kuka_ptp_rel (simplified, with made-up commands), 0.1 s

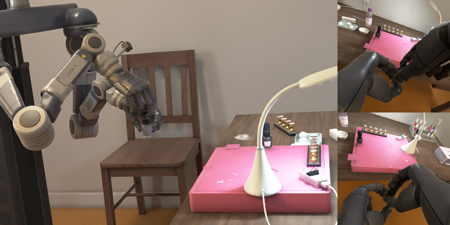R joints 8 58 -61 108 24 -105 79, 461 34 896, 5 26 -96, 99 -14 1, 17, tips 15 31 124, 24 63 125, 7 64 126, -10 40 66, -22 39 59. L joints 24 -7 -52 125 -25 -60 85, 459 39 850, 53 -63 -57, -76 -65 0, 22, tips 15 -26 124, 23 -65 126, 6 -62 125, -10 -43 56, -22 -42 51. Torso joints 463. Camera 1463 -1200 1226, -58 78 -21, 81 58 -10

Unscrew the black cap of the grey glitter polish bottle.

R: GRIP(11.6)
R: SET_thumb({thumb_x 0.0, thumb_y 1.0, thumb_z 0.0})
R: SET_index({index_x 0.0, index_y -1.0, index_z 0.0})
R: SET_middle({middle_x 0.0, middle_y 2.1, middle_z 0.2})
L: GRIP(7.2)
